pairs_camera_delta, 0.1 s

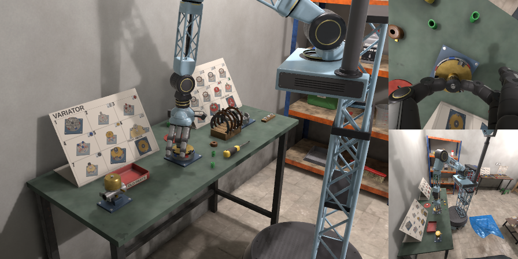R -48 63 1692, 0 91 41, -28 40 -87, 26, tips 0 -26 157, 30 107 170, 0 23 159, -30 107 170. Camera 832, 0 -91 -42

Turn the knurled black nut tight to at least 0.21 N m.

position x=-1 y=+0 z=+1 rotation rx=+0.0 ry=+25.4 rz=+11.7 grip=-15 thumb thumb_x=+0 thumb_y=+5 thumb_z=-2 index index_x=+0 index_y=-8 index_z=+4 middle middle_x=+0 middle_y=-9 middle_z=-3 ring ring_x=+0 ring_y=-8 ring_z=+5
